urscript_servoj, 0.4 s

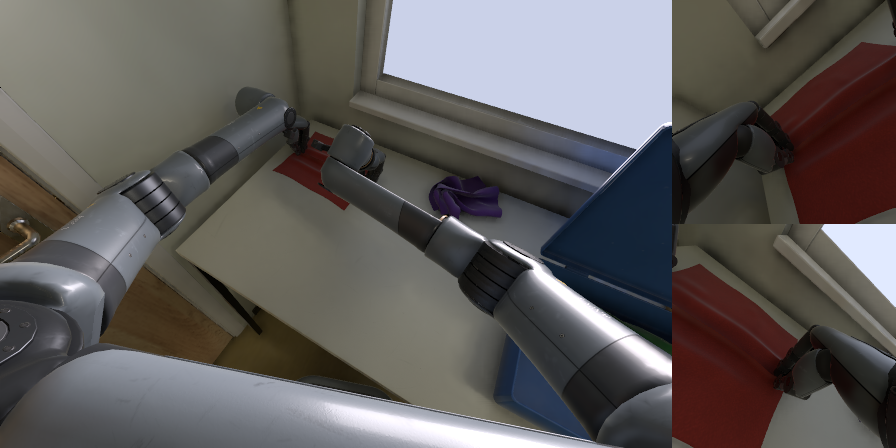R joints 52 5 -58 60 10 -80 86, 662 34 818, 0 1 -100, 91 -40 -1, 0, tips 16 35 124, 24 49 125, 6 52 125, -13 47 121. L joints 50 34 -44 55 61 -47 -5, 749 231 817, 0 0 -100, -91 42 0, 0, tips 17 -38 123, 24 -51 124, 6 -49 124, -13 -48 121. Torso joints 653. Base. Head 10 56. Camera 118 12 1396, 55 10 -83, 17 -99 0
servoj([0.9041, 0.0901, -1.0049, 1.0500, 0.1778, -1.3888, 1.4937]) # right
rq_move(255) # right
set_thumb([0.016, 0.035, 0.124]) # right
set_index([0.024, 0.049, 0.125]) # right
set_middle([0.006, 0.052, 0.125]) # right
set_ring([-0.013, 0.047, 0.121]) # right
servoj([0.8765, 0.5983, -0.7658, 0.9653, 1.0575, -0.8119, -0.0789]) # left
rq_move(255) # left
set_thumb([0.017, -0.038, 0.123]) # left
set_index([0.024, -0.051, 0.124]) # left
set_middle([0.006, -0.049, 0.124]) # left
set_ring([-0.013, -0.048, 0.121]) # left
set_torso([0.653])
set_base([0.000, 0.000, 0.0000])
set_head([0.1731, 0.9781])

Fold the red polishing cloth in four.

servoj([0.9222, 0.1018, -0.9728, 1.1033, 0.1814, -1.4586, 1.4719]) # right
set_thumb([0.020, 0.065, 0.111]) # right
set_index([0.023, 0.034, 0.118]) # right
set_middle([0.006, 0.043, 0.120]) # right
servoj([0.8822, 0.6359, -0.7533, 1.0409, 1.0325, -0.8724, -0.0225]) # left
set_thumb([0.020, -0.064, 0.112]) # left
set_index([0.023, -0.037, 0.118]) # left
set_middle([0.006, -0.041, 0.120]) # left
